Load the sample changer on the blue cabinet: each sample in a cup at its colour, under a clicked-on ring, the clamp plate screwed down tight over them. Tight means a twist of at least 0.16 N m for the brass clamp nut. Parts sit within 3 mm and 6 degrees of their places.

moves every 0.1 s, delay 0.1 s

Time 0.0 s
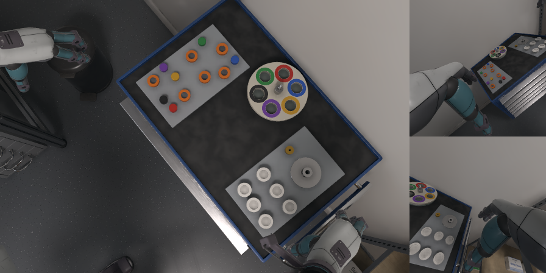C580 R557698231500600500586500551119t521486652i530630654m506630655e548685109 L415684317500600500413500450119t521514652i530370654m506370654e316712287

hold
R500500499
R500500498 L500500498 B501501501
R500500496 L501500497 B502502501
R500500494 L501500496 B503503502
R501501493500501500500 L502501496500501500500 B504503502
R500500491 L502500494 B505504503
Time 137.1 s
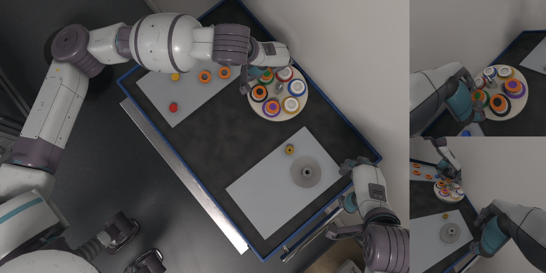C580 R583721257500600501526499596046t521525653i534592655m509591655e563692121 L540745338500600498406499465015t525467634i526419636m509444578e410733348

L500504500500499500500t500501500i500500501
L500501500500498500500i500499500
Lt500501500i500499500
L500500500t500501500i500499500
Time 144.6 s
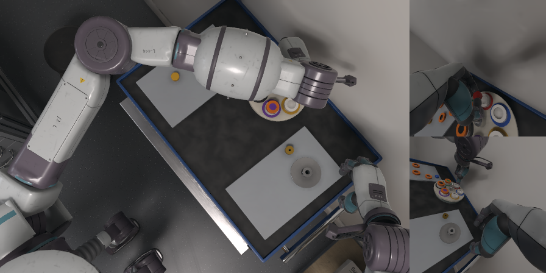C580 R583721257500600501526499596046t521525653i534592655m509591655e563691121 L552740338499600500521500402008t524463632i527424635m509445579e445681329

L500507501e500503501
L500505500e499502501
L500503500e499499500
Le500500500
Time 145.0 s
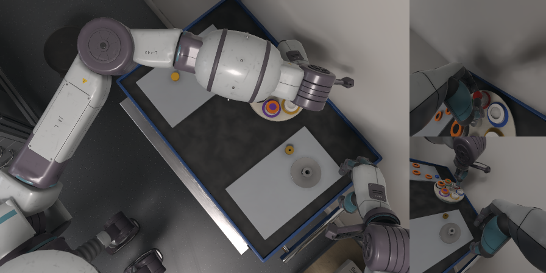C580 R583721257500600501526499596046t521525653i534592655m509591655e563691121 L553743339500600500522501403008t524463632i527424635m509445579e445683329

hold
hold
hold
L500503501501500495500
L499505501502500491500
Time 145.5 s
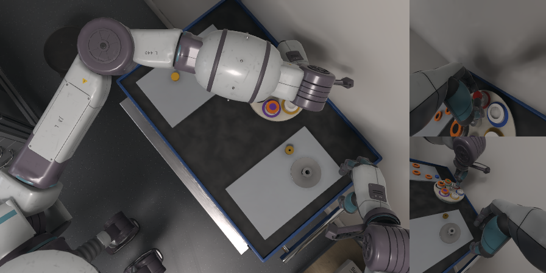C580 R583721257500600501526499596046t521525653i534592655m509591655e563691121 L553743339500600501522501403008t524463632i527424635m509445579e445683329

L498507501502500491500
L499507500502501493500
L500507500501500496500
L500505499
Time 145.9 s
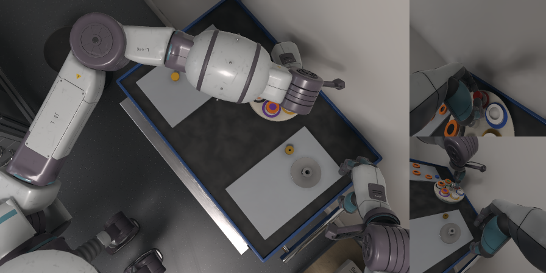C580 R583721257500600501526499596046t521525653i534592655m509591655e563692121 L553745339511599504522501403008t524463632i527424635m509445579e440685333

L499502500
L498501500
L498500500499500503500
L500500500498500506500
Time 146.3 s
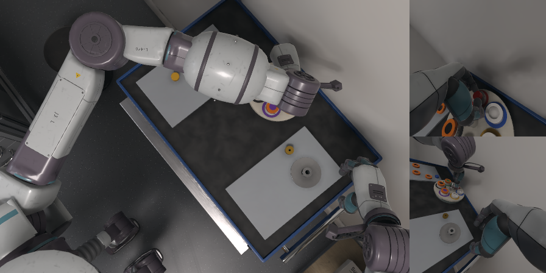C580 R583721257500600501526499596046t521525653i534592655m509591655e563692120 L552747339512599504523501403008t524463632i527424635m509445579e440685334

L502500500498500509500
L503501500498500510500e516497489
L502500500499500507500
hold
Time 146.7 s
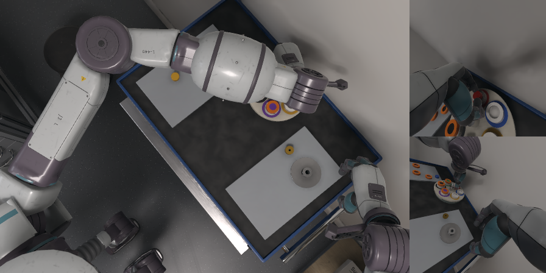C580 R583721257500600501526499596046t521525653i534592655m509591655e563691121 L552747339501600501522500403008t524463632i527424635m509445579e445685331

L499500500
hold
hold
hold
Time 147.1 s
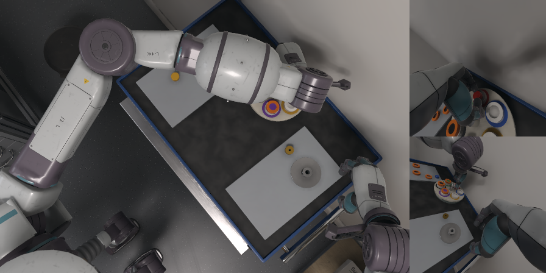C580 R583721257500600501526499596046t521525653i534592655m509591655e563691121 L552747339499600501523501403008t524463632i527424635m509445579e446684330

hold
hold
L500500500
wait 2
L501501500
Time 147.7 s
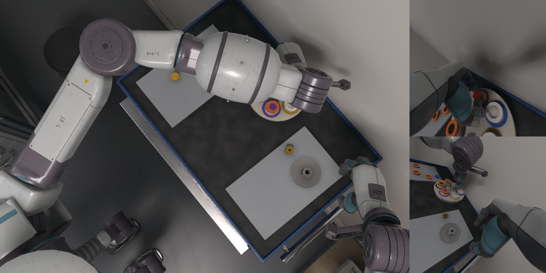C580 R583721257500600501526499596046t521525653i534592655m509591655e563691121 L552747339499600501523501403008t524463632i527424635m509445579e446685330

hold
L500501500
hold
Lt503487496i502514492m500499499
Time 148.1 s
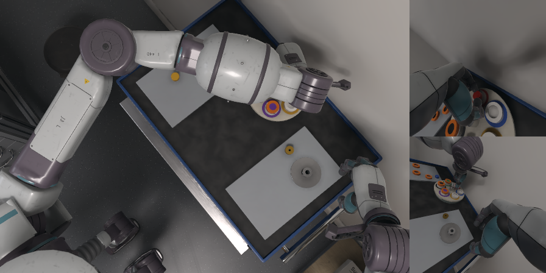C580 R583721257500600501526499596046t521525653i534592655m509591655e563691121 L552747339499600501523501403008t524463632i527424635m509445579e446685330

hold
hold
L500501500
L500502500
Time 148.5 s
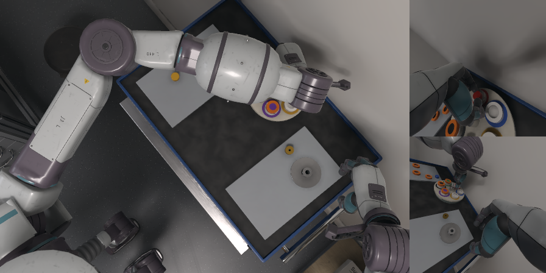C580 R583721257500600501526499596046t521525653i534592655m509591655e563691121 L552747339499600501522501403008t525463633i527425635m509444579e446685330

hold
hold
L501502500
L501503500
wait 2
L500503500500502501500t501493498i502507497
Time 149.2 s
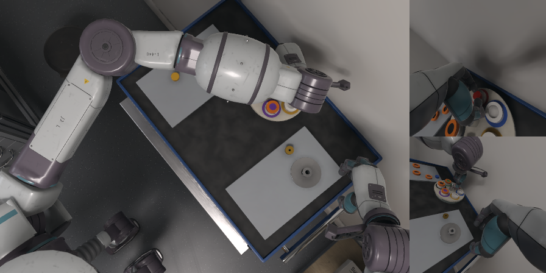C580 R583721257500600501526499596046t521525653i534592655m509591655e563691121 L552747339499600501523501403009t525463633i527425635m509444579e446685330

Lt500500501i500501500
L501502500499502500500t500501500i500499500
hold
L500501501t500501500i500499500
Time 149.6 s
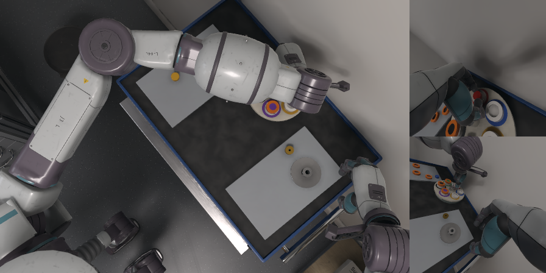C580 R583721257500600501526499596046t521525653i534592655m509591655e563691121 L552747339499600501520501402010t525464633i527424635m509444579e445685330

L500498501t500502500
L500494500t500505500i499495500m500500501
L500487500t499509500i498489500m500501506
L498475500500501500500t499510500i498487500m500500507e497485497
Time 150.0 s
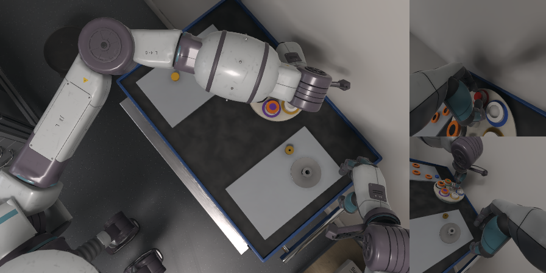C580 R583721257500600501526499596046t521525653i534592655m509591655e563692121 L552747339499600500520500402014t525467633i526422635m509444579e445685330

L495465500500502500500t499506500i499491500m500500507e493481498
L485459501500503500500t500501500m500500507e481478503
L473461502500504500500m500501506e471480509
L459472503500504500500t500499500m500501505e458484516
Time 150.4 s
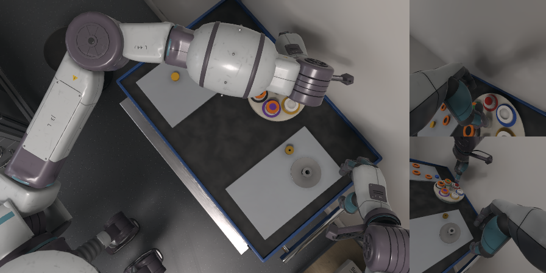C580 R583721257500600501526499596046t521525653i534592655m509591655e563691121 L548732339499600501517501401028t524476633i525409635m509445589e441678330

L451487504500505500500
L446500505499505500500
L447509505499505500500
L451521504499505500500e449511520
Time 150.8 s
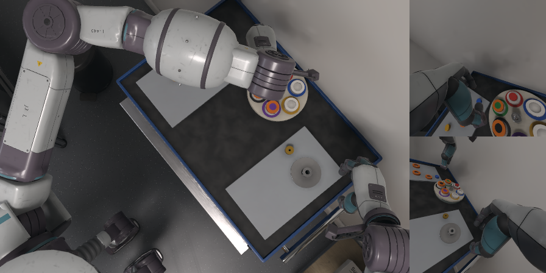C580 R583721257500600501526499596046t521525653i534592655m509591655e563692121 L528727341500600501510501400027t524475633i525409635m509446592e422674338

L457531503499505501500e455512516
L467538502499504501500
L478541502499504501500
L489538501499503501500
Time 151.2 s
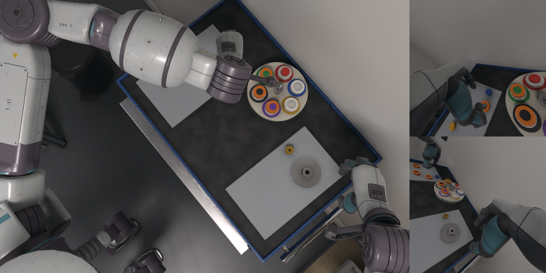C580 R583721257500600501526499596046t521525653i534592655m509591655e563692120 L512740342501600501503501400027t524475633i525409635m509446592e403679345

L495531501499502500500e493513505
L498521500
L499513500
L500507500
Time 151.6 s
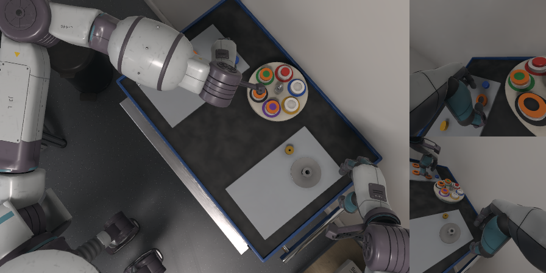C580 R583721257500600501526499596046t521525653i534592655m509591655e563691121 L510751342500600500500500400027t524475633i525409635m509446592e400685348

L500504500
L500502500
hold
hold
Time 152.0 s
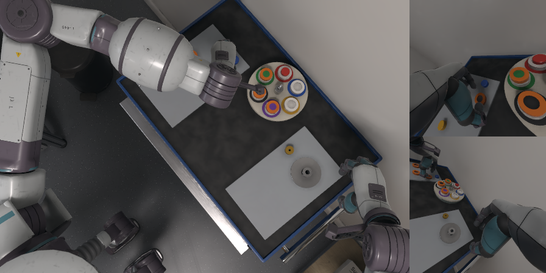C580 R583721257500600501526499596046t521525653i534592655m509591655e563691121 L510753342500600500500500400027t524475633i525409635m509446592e400687348

hold
hold
hold
L500499500
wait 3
L499505501
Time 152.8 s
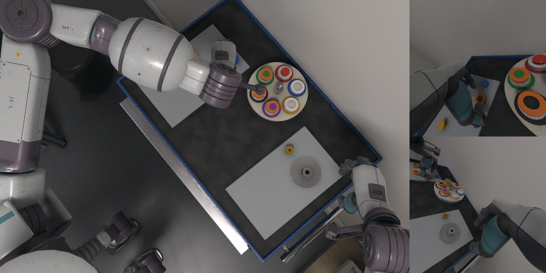C580 R583721257500600501526499596046t521525653i534592655m509591655e563691121 L510752342500600500500500400027t524475633i525409635m509446592e400687348

L498510501
L498513501
L499513501501500500500
L500511500
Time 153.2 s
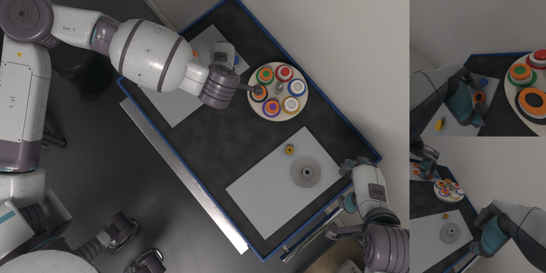C580 R583721257500600501526499596046t521525653i534592655m509591655e563691121 L509756342500600500501500400027t524475633i525409635m509446592e400688348

L501507499
L501503500e502498499
L500501500
hold
